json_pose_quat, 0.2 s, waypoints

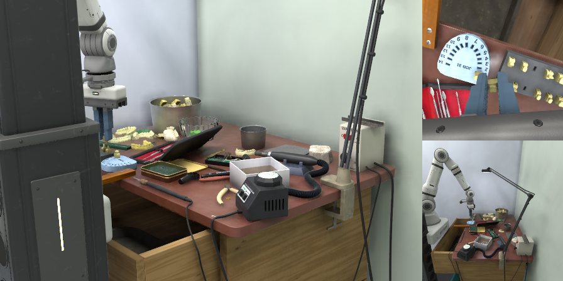R 250 -305 76, 0 0 -100, 88 47 0, 12. Base. Camera -1098 339 469, 78 -56 -27, -58 -81 -2
{"arm": {"position": [0.250, -0.305, 0.076], "rotation": [0.002, -0.515, -0.857, -0.001], "gripper": 0.012}, "base": [0.000, 0.000, 0.000]}

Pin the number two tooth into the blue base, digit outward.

{"arm": {"position": [0.236, -0.301, 0.072], "rotation": [0.001, -0.610, -0.792, -0.001], "gripper": 0.000}}
